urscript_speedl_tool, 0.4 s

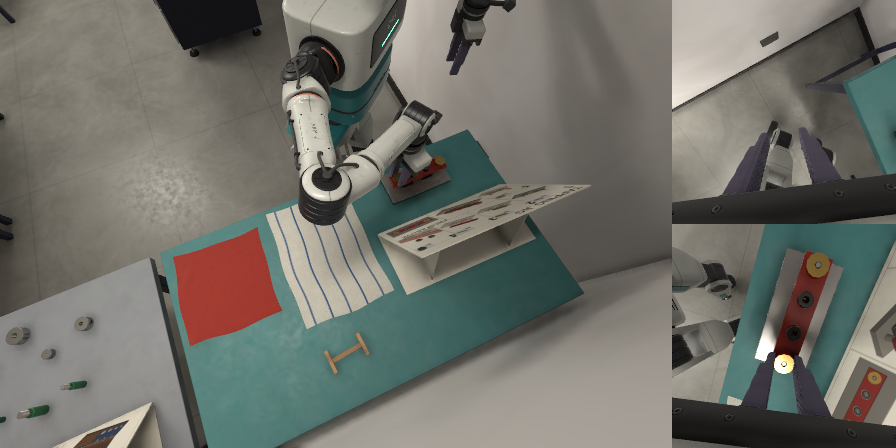R 162 830 456, 0 100 0, 55 0 -84, 27. L 351 779 831, -1 100 0, 7 0 -100, 46. Base. Camera 1758, -2 94 35, 100 2 0

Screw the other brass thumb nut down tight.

speedl(in_tool([0.002, 0.001, 0.000, -0.01, 0.00, 2.01]), a=5) # right
rq_move(255) # right
speedl(in_tool([0.000, 0.000, 0.000, 0.00, 0.00, 0.00]), a=5) # left
rq_move(163) # left
set_base([0.000, 0.000, 0.000])
